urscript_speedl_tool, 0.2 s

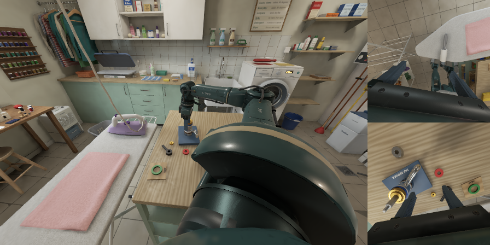R 20 393 580, 0 100 0, -21 0 -98, 66. L -515 138 -149, 0 100 0, 53 0 85, 110. Base. Head -58 33. Camera 566, 0 55 84, 100 0 0

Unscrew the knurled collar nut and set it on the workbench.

speedl(in_tool([-0.019, -0.156, -0.154, -0.02, -0.01, 0.74]), a=5) # right
rq_move(102) # right
speedl(in_tool([0.000, 0.000, 0.000, 0.00, 0.00, 0.00]), a=5) # left
rq_move(0) # left
set_base([0.000, 0.000, 0.00])
set_head([0.00, 0.00])
